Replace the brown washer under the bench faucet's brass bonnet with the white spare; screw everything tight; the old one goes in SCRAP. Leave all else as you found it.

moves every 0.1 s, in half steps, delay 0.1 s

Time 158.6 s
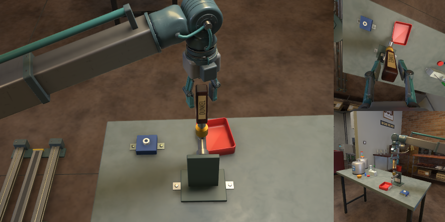C546 R507668421500600500596500527045e484616415

R500500500502544499500
hold
R500500500500508500500
R500500500500502500460
R500500500500500500460
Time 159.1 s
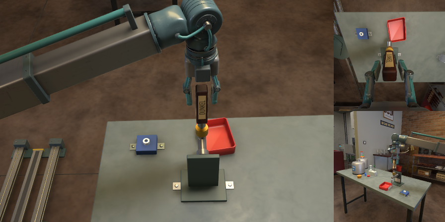C546 R507668421500600500600500501045e484616415

R500500500500500500460
R500500500500500500460
R500500500500500500468
hold
hold
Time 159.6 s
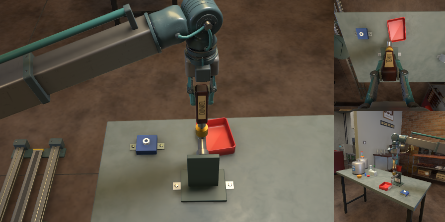C546 R507668421500600500600500501027e484616415

hold
R500500500500496500500
R500500500500480500500
R500500500500458500500
R500500500500424500500
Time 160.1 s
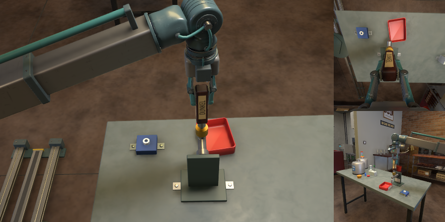C546 R507668421500600500600500507027e484616415

R500500500500394500500
R500500500500372500500
R500500500500362500500
R500500500500360500500
R500500500500358500500
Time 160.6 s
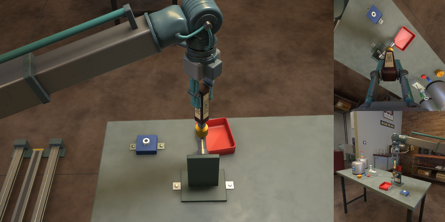C546 R507668421500600500566500575027e484616415

R498500501500358500500
R498500501500358500500
R500500500500358500500
R500500500500358500500
R500500500500358500500
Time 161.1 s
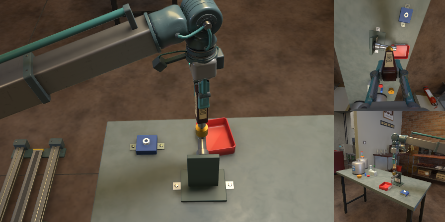C546 R507668421500600500472500596027e484616415

R500500500500358500500
R500500500500358500500
R500500500500358500500
R500500500500358500500
R500500500500358500500
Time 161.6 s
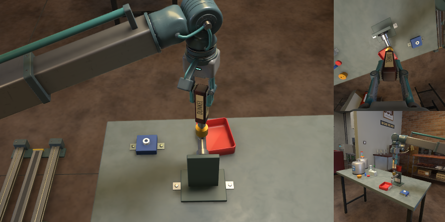C546 R507668421500600500404500529027e484616415

R500500500500358500500
R500500500500358500500
R500500500500358500500
R500500500500358500500
R500500500500358500500
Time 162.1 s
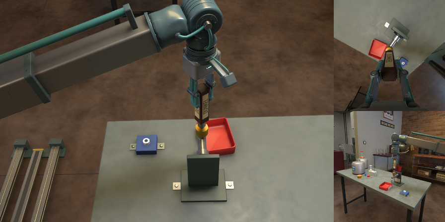C546 R508668421500600500424500435027e484616415

R500500500500364500500
R500500500500388500500
R500500500500418500500
R500500500500452500500
R500500500500476500518
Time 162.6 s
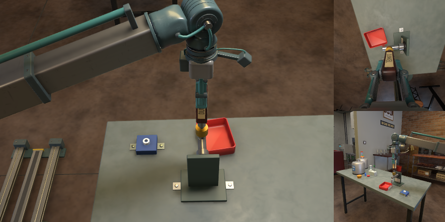C546 R507668421500600500494500400027e484616415

hold
hold
hold
hold
hold
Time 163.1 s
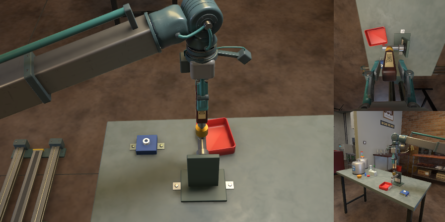C546 R507668421500600500501500400045e484616415

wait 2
R500500500500542500500
R500500500500584500500
R500500500500618500500
R500500500500630500500
R500500500500634500500
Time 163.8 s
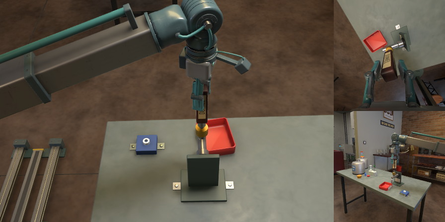C546 R507668421500600500457500410045e484616415

R500500500500634500500
R500500500500636500500
R500500500500636500500
R500500500500636500500
R500500500500636500500
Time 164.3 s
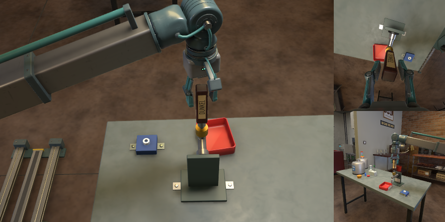C546 R507668421500600500401500483045e484616415

R500500500500636500500
R500500500500634500500
R500500500500634500500
R500500500500636500500
R500500500500636500500
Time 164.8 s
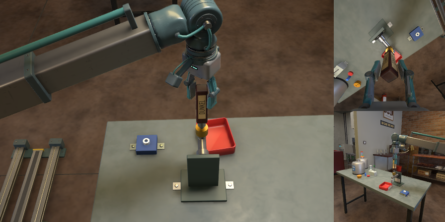C546 R507668421500600500429500570045e484616415

R500500500500636500500
R500500500500636500500
R500500500500636500500
R500500500500636500500
R500500500500634500500
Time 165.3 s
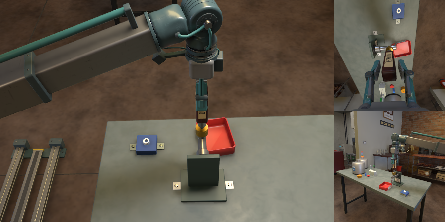C546 R507668421500600500517500599045e484616415

R500500500500634500500
R500500500502634499500
R500500500502636499500
R500500500500632500500
R500500500500608500500
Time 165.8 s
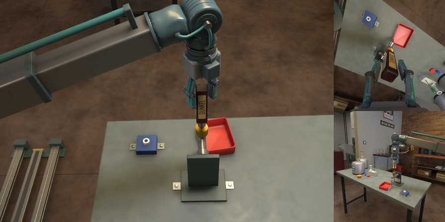C546 R507668421500600500590500543045e484616415

R500500500500576500500
R498500501500544500500
hold
hold
R500500500500502500460
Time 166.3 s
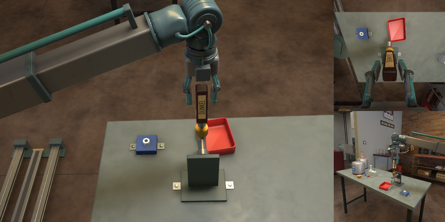C546 R507668421500600500600500501045e484616415

R500500500500500500460
R500500500500500500460
hold
R500500500500500500463
hold
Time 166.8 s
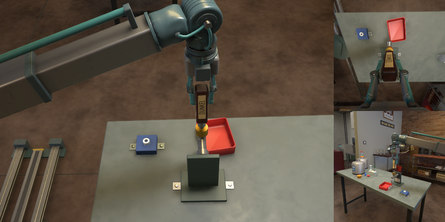C546 R507668421500600500600500501027e484616415

hold
hold
hold
hold
R500500500500480500500
R500500500500456500500
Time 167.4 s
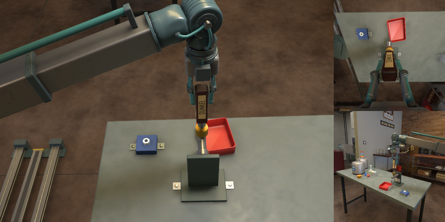C546 R507668421500600500600500501027e484616415

R500500500500422500500
R500498500500392500500
R500498500500372500500
R500498500500362500500
R500498500500360500500
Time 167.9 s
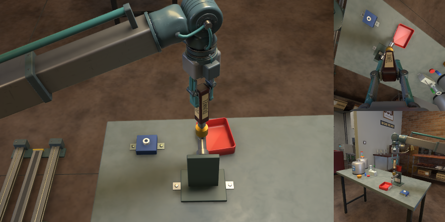C546 R507668421500600500579500561027e484616415

R500498500500358500500
R500498500500358500500
R500498500500358500500
R500496500500358500500
R500496500500358500500
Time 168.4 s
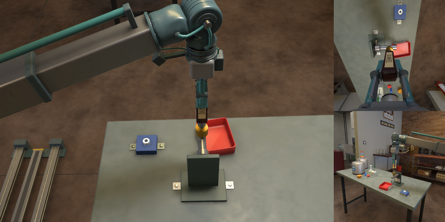C546 R507668421500600500492500600027e484616415

R500496500500358500500
R500498500500358500500
R500500500500358500500
R500498500500358500500
R500498500500360500500
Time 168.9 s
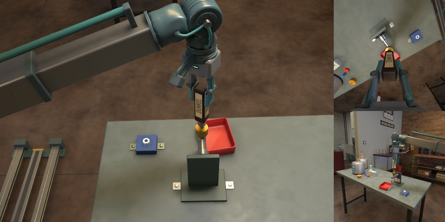C546 R507667421500600500412500547027e484615415

R500498500500360500500
R500498500500358500500
R500500500500358500500
R500500500500358500500
R500498500500358500500
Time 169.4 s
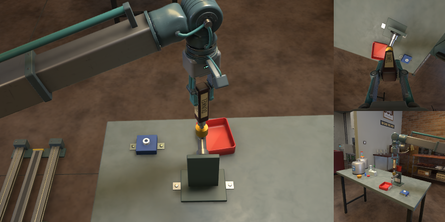C546 R507667421500600500413500451027e484615415

R500498500500358500500
R500498500500362500500
R500500500500388500500
R500500500500418500500
R500500500500452500500
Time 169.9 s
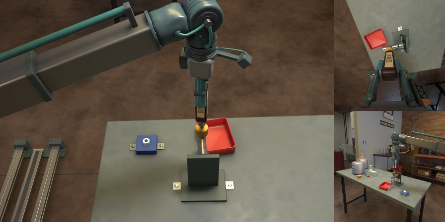C546 R508667421500600500486500401027e484615415

hold
hold
hold
hold
hold
R498488501
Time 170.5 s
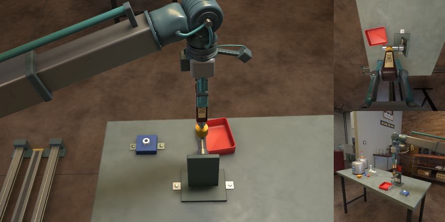C546 R508667421500600500501500400027e484615415

R498478501
R500474500
R500476500
R500484500
hold
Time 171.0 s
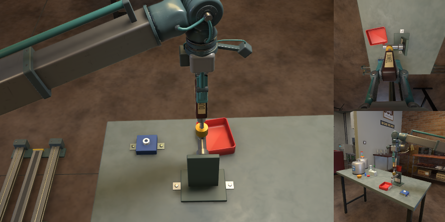C546 R507663421500600500501500400027e484612415

hold
hold
hold
R515496491500516500500
R533494482500538500500
R561502465500570500500
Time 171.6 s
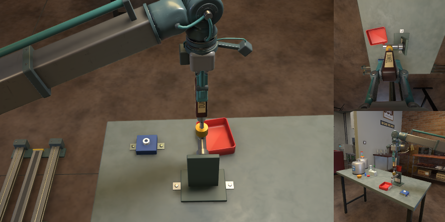C546 R508662421500600500499500400027e484611415

R583514451500596500500
R597534443500616500500
R601554443500626500500
R596574446499630498500
R586588449499632498500
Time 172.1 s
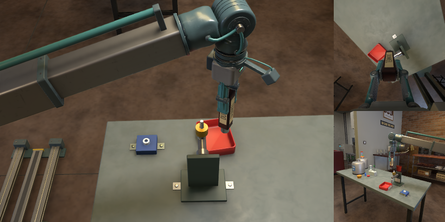C546 R524666412500600500438500421027e500614407

R571604459499632498500
R556614465500632500500
R539622476500630500500
R528620485500622500500
R515608491500598500500
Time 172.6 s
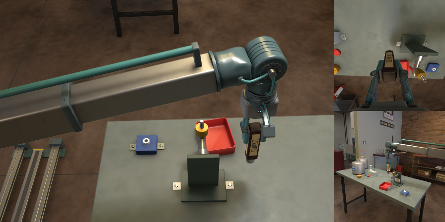C546 R538687403500600500400500502027e514633400

R507592496500570500500
R503570498500540500500
R500552500
R500534500
R500524500
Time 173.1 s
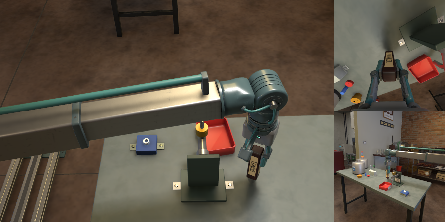C546 R540706402500600500413500549027e516650399

hold
hold
hold
R500504500500500500523
R500502500
hold
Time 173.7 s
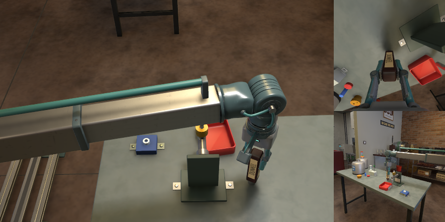C546 R540708402500600500413500549027e515652399

hold
R500498500
hold
hold
hold
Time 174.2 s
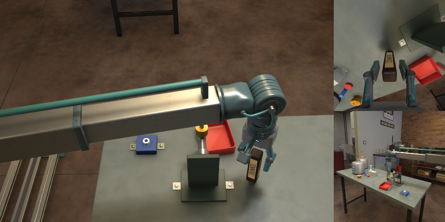C546 R540708402500600500413500549050e515652399

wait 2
R500478500
R500456500
R500430500
R498418501500506500500
R497412502500532500500
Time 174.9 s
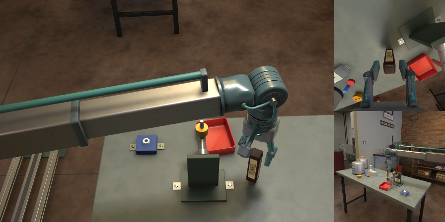C546 R540701402500600500413500549050e515647399

R487414506500566500497
R472420515500598500500
R455430525500622500500
R439444535500634500500
R429458541500640500500
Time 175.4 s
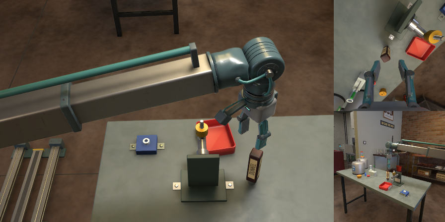C546 R535684405500600500453500588047e512631401

R422472545500642500500
R421482546500642500500
R417492549500644500500
R417502549501642502500
R423512543501634502500
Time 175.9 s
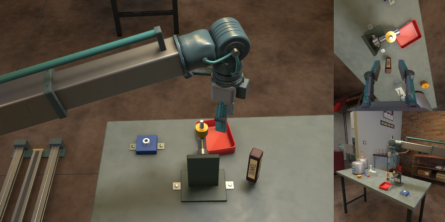C546 R519679414500600500549500587047e496626409

R434518538500620500500
R451522528500594500500
R468522517500568500500
R484516508500540500500
R493508504500520500500
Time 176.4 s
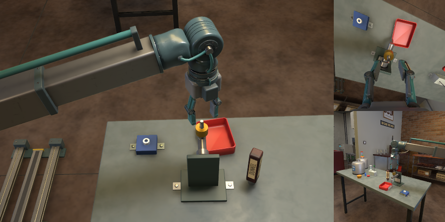C546 R508683420500600500594500534047e484629415

hold
hold
hold
hold
R500506500500522500500
R500514500500548500500
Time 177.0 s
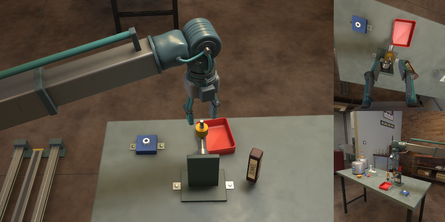C546 R507684421500600500596500528047e483630415

R500524500502582499500
R500532500502610499500
R500536500500628500500
R500538500500636500500
R500536500500632500500
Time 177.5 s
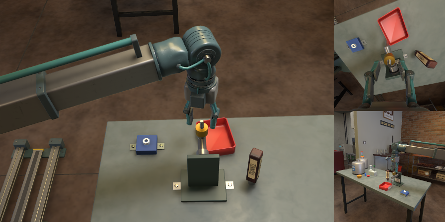C546 R507689421500600500593500463047e483634415

R500534500500620500500
R500530500500592500500
R500526500500562500460
R500518500500534500460
R500508500500514500460
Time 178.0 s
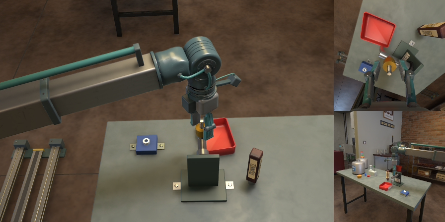C546 R507696421500600500548500412047e483640415

R500502500500504500460
R500500500500500500465
hold
hold
hold
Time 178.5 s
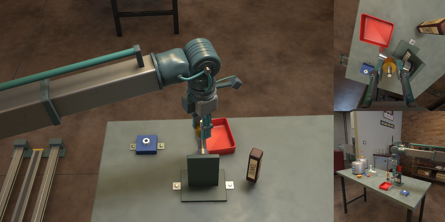C546 R507696421500600500545500411031e483641415

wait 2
R500500500500488500500
R500500500500476500500
R500500500500464500500
R500500500500456500500
R500500500500448500500
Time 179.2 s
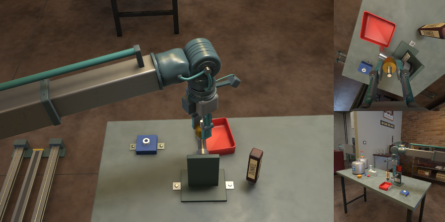C546 R507696421500600500554500416031e483641415

R500500500500442500500
R500500500500436500500
R500500500500430500500
R500500500500410500500
R500500500500388500500
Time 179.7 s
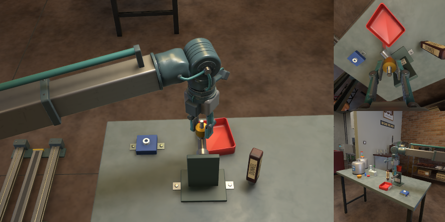C546 R507696421500600500583500444031e483641415

R500500500500372500500
R500500500500366500500
R500500500500364500500
R500500500500362500500
R500500500500362500500
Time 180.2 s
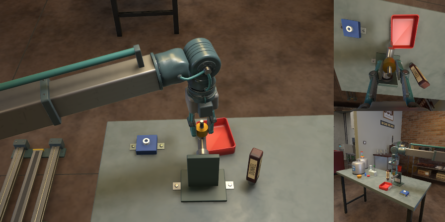C546 R508696421500600500596500526031e483641415

R500500500500362500500
R500500500500362500500
R500500500500362500500
R500500500500362500500
R500500500500362500500
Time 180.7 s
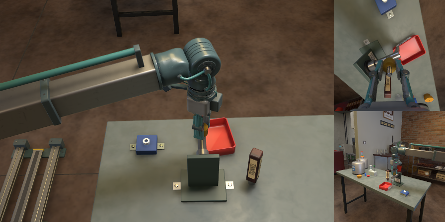C546 R508696421500600500533500595031e483641415

R500500500500362500500
R500500500500362500500
R500500500500362500500
R500500500500362500500
R500500500500362500500
